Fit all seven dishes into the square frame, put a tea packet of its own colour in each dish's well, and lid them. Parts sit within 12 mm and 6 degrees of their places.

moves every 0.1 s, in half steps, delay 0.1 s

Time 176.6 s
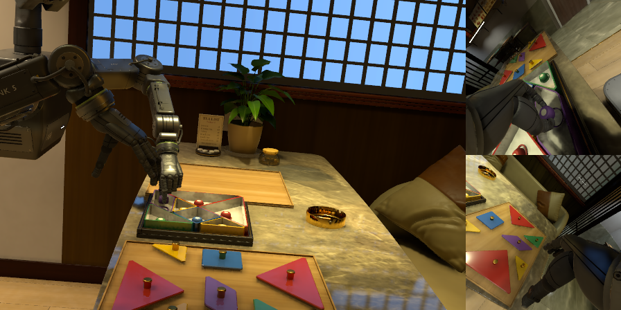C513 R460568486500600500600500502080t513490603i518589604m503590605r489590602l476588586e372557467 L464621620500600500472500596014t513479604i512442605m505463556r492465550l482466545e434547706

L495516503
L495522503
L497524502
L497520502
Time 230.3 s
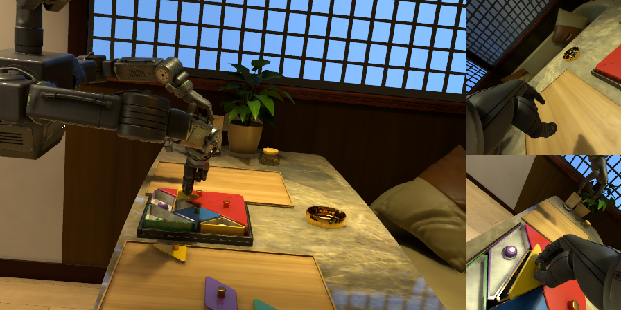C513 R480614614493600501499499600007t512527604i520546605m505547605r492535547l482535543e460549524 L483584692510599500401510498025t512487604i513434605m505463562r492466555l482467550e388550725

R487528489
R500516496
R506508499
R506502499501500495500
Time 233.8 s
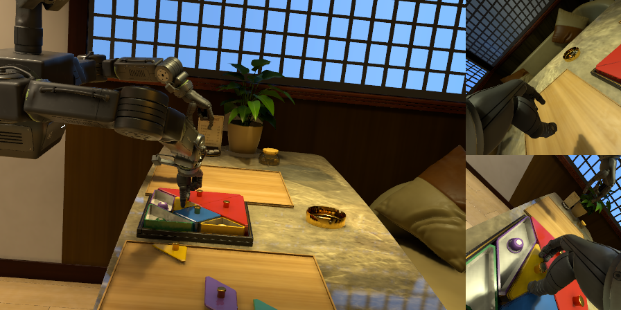C513 R479619613505600503500497600043t512509604i520565605m505565605r492533555l482533550e460548522 L483584692510599500401510498025t512487604i513434605m505463562r492466555l482467550e388550725

hold
Rt500505500
hold
R499498498t501504500
R499492498
R497482499
R499462494t500499500
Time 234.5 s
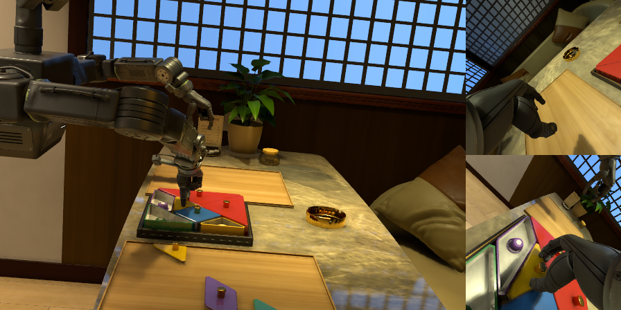C513 R479618613505600503500497600038t513514604i520565605m505565605r492533555l482533550e460547522 L483584692510599500401510498025t512487604i513434605m505463562r492466555l482467550e388550725

R500444488500502500500t500499500e494470487
R507438461500504500500e486466466
R515446425498510501500e473472432
R526462388498514501500e460486407
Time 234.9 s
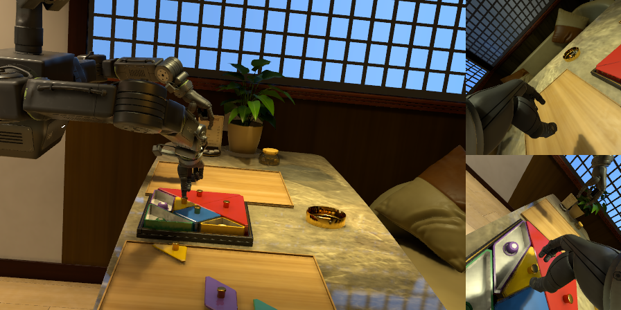C513 R480610610505600503501497600038t513514604i520565605m505565605r492533555l482533550e458542516 L483584693510599500401510498025t512487604i513434605m505463562r492466555l482467550e388550725

R531478362499518503500e448496396
R534490348499518503500
R534496344499520503500
R535498343499520503500
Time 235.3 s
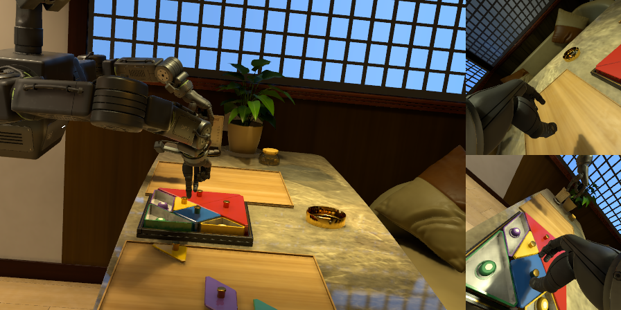C513 R485606587504600502511497599038t513514604i520565605m505565605r492533555l482533550e448542498 L483584692510599500401510498025t512487604i513434605m505463562r492466555l482467550e388550725

R535500343497520502500e427512415
R537502342497520502500e430510428
R537500342497520502500e435510439
R536500340499522503500e437512447
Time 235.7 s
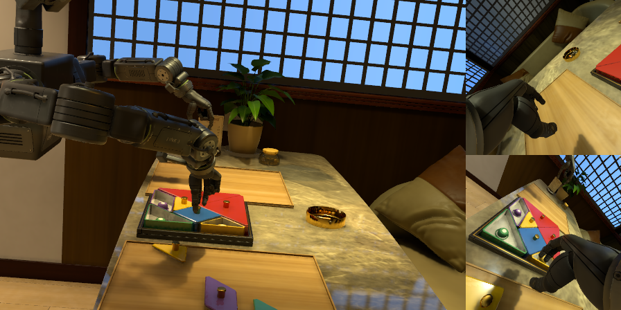C513 R492606561503600501523498597038t513514604i520565605m505565605r492533555l482533550e436545485 L483584692510599500401510498025t512487604i513434605m505463562r492466555l482467550e388550725

R536500340499522503500
R534500341499520503500
R537500342497520502500
R535504343497520502500
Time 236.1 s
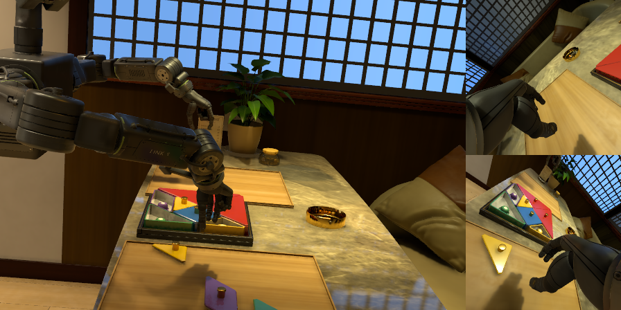C513 R498606535502600501535498594038t513514604i520565605m505565605r492533555l482533550e427548478 L483584692510599500401510498025t512487604i513434605m505463562r492466555l482467550e388550725

R538508343497520502500e486510492
R531524359498518501500e496510498
R526544388498516501500
R516560427
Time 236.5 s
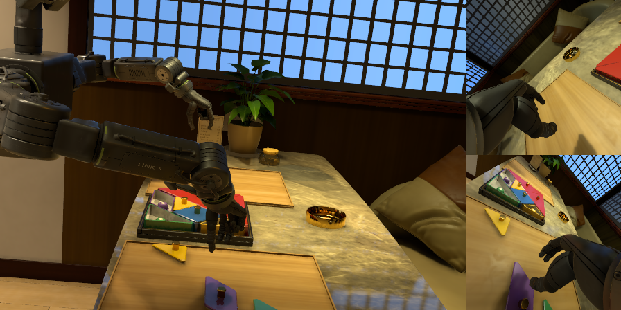C513 R505608510500600501545499589038t513514604i520565605m505565605r492533555l482533550e425550476 L483583692510599500401510498025t512487604i513434605m505463562r492466555l482467550e388550725

R508566463
R503558486
R501544497
R497526499
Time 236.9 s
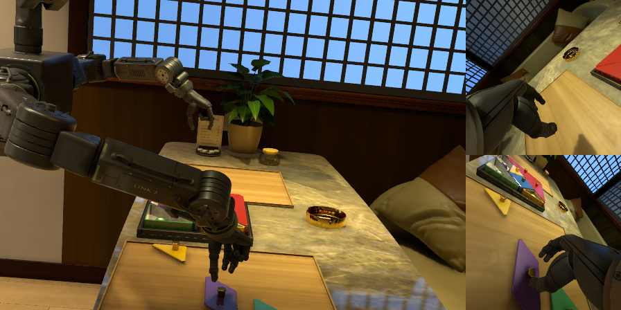C513 R506618503500600500547500588038t513514604i520565605m505565605r492533555l482533550e427554478 L483584692510599500401510498025t512487604i513434605m505463562r492466555l482467550e388550725

hold
R498504501
hold
hold
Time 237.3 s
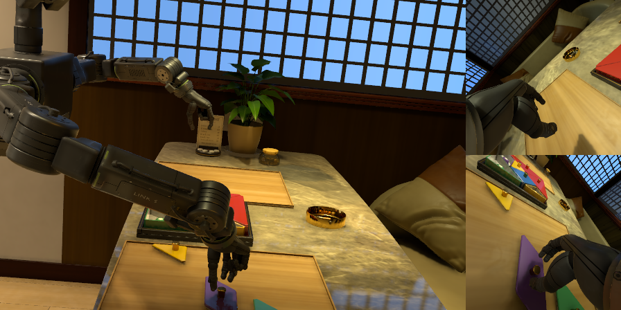C513 R506621503500600500548500588038t513514604i520565605m505565605r492533555l482533550e427555478 L483584692510599500401510498025t512487604i513434605m505463562r492466555l482467550e388550725

hold
R502506499500502500500t500503500i500498500m500497500
R503516498t500505500i500496500m500495500
R504524500t500505500i500496500m500495500
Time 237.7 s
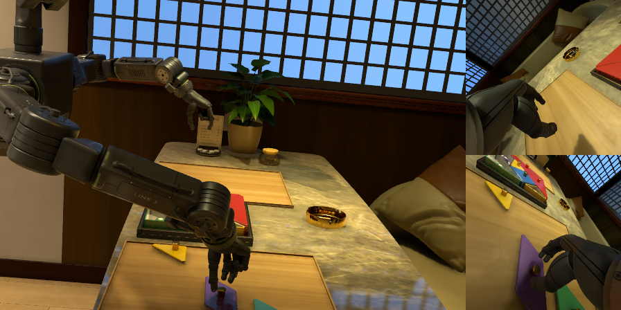C513 R507622503500600500548500588034t513516604i520563605m505562606r492533555l482533550e428555478 L483584692510599500401510498025t512487604i513434605m505463562r492466555l482467550e388550725

R502528499t500504500i500496500m500495500
R500522500t500504500i500496500m500495500
R497516499t500504500i500496500m500494500
Rt500504500i500496500m500494500
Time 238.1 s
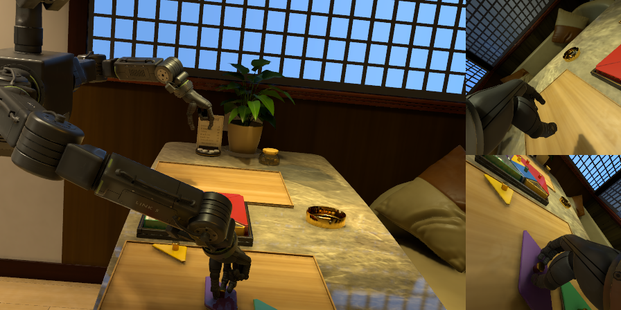C513 R507626503500600500548500588023t513521605i520557605m505556606r492533555l482533550e429557479 L483584692510599500401510498025t512487604i513434605m505463562r492466555l482467550e388550725

Rt500504500i500496501m500494500
Rt500504500i500496500m500494500
Rt500505500i500495500
Rt500505500i500494500
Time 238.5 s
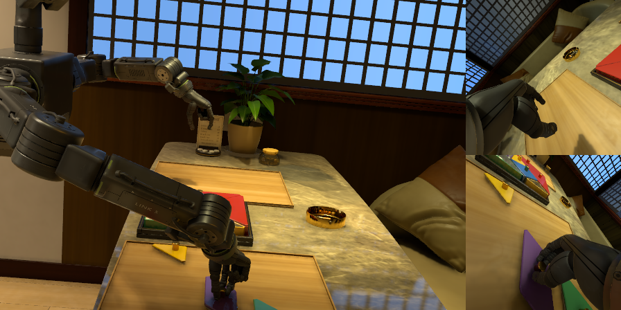C513 R507627503500600500548500588013t513525605i520552605m505549606r492533555l482533550e429557479 L483584692510599500401510498025t512487604i513434605m505463562r492466555l482467550e388550725

Rt500505500i500495500m500500499
Rt500503499i499499499m500497499
Rt500508497i499498498m500495497r500501499l500500498
R500494500t501512496i499495498m500492497r500500497
R500484500t501513496l501500498
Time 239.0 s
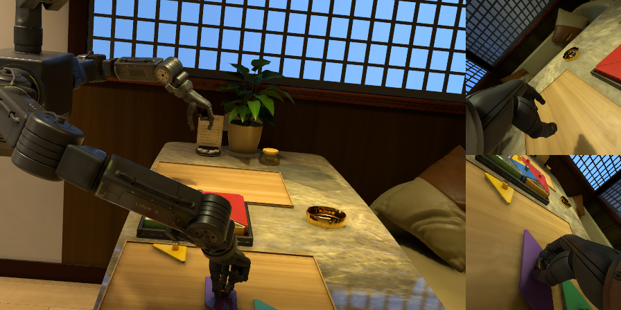C513 R507627503500600500548500588008t513528604i520550605m505548605r492534554l482533549e429557479 L483584692510599500401510498025t512487604i513434605m505463562r492466555l482467550e388550725

R498466501i499494498r500500498l501500498
R497448499m499492497r500500498
R497424499r500500498l500500498e492468491
R496408505r500500498l500500498e487462489
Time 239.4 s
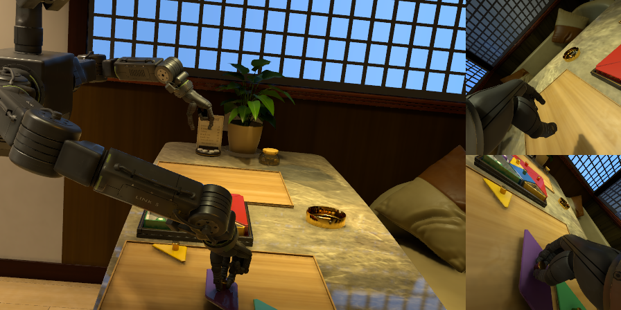C513 R507619503500600500548500588007t513528604i520549605m505548606r492533551l483533547e427554478 L483584692510599500401510498025t512487604i513434605m505463562r492466555l482467550e388550725

R490400525e483458487
R480404552501500502500r500500498l500501498e482460490
R469428587499500503500e486464492
R461456613
